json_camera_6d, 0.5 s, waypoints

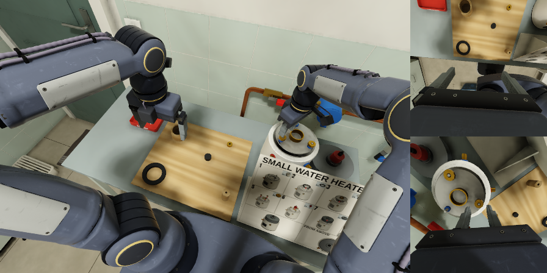R 284 -23 704, 0 57 82, -82 48 -33, 36. L -112 -21 534, 0 56 83, 94 28 -19, 110. Base. Head 20 56. Camera 812, 0 -56 -83
{"right": {"position": [0.284, -0.023, 0.704], "rotation": [0.579, 0.671, -0.462, -0.815, 0.479, -0.326], "gripper": 0.036}, "left": {"position": [-0.112, -0.021, 0.534], "rotation": [0.339, -0.776, 0.532, 0.941, 0.280, -0.191], "gripper": 0.110}, "base": [0.000, 0.000, 0.000], "head": [0.345, 0.971]}

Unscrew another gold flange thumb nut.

{"right": {"position": [0.283, 0.001, 0.736], "rotation": [0.581, 0.670, -0.462, -0.814, 0.481, -0.327], "gripper": 0.036}, "left": {"position": [-0.112, -0.021, 0.534], "rotation": [0.338, -0.777, 0.531, 0.941, 0.280, -0.190], "gripper": 0.110}, "base": [0.000, 0.000, 0.000], "head": [0.343, 0.970]}
